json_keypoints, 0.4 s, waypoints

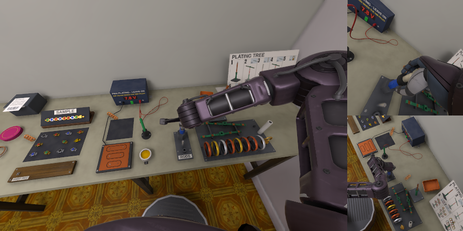R 437 11 125, -1 1 -100, 100 8 -1, 33, tips 13 16 105, 20 62 105, 5 63 105, -9 33 55, -18 33 49. Base. Head 7 51. Camera 127 7 559, 63 8 -78, 13 -99 0
{"arm": {"points": [438.3, 9.7, 245.2, 410.3, 8.9, 125.5, 463.6, 12.9, 124.9], "thumb": [12.6, 16.2, 104.7], "index": [20.2, 61.9, 105.3], "middle": [4.9, 62.7, 105.1], "ring": [-8.6, 33.3, 54.7], "little": [-18.2, 33.5, 48.8]}, "base": [0.0, 0.0, 0.000], "head": [0.129, 0.887]}

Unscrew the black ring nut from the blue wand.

{"arm": {"points": [438.0, 10.2, 245.8, 420.5, 31.1, 125.9, 454.6, -10.4, 125.7], "thumb": [12.6, 17.0, 104.7], "index": [20.2, 61.3, 105.3], "middle": [4.9, 62.1, 105.1], "ring": [-7.8, 33.3, 53.4], "little": [-18.1, 33.5, 49.2]}, "base": [-0.2, 0.1, 0.000]}
